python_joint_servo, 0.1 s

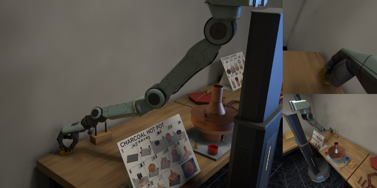R joints -16 33 38 35 -24 -44, 754 272 37, 21 14 -97, 80 54 26, 14, tips 20 39 148, 30 72 150, 8 71 150, -13 48 74. Torso joints 724. Base. Camera -448 1199 872, 57 -75 -34, -79 -61 2
arm.servo_j([-0.284, 0.569, 0.662, 0.617, -0.419, -0.769])
arm.gripper.move(0.014)
arm.move_thumb(0.020, 0.039, 0.148)
arm.move_index(0.030, 0.072, 0.150)
arm.move_middle(0.008, 0.071, 0.150)
arm.move_ring(-0.013, 0.048, 0.074)
torso.move(0.724)
base.move(0.000, 0.000, 0.000)

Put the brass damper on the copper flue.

arm.servo_j([-0.284, 0.564, 0.676, 0.605, -0.426, -0.756])
arm.gripper.move(0.000)
arm.move_thumb(0.020, 0.047, 0.146)
arm.move_index(0.030, 0.068, 0.149)
arm.move_middle(0.007, 0.067, 0.148)
arm.move_ring(-0.013, 0.049, 0.071)
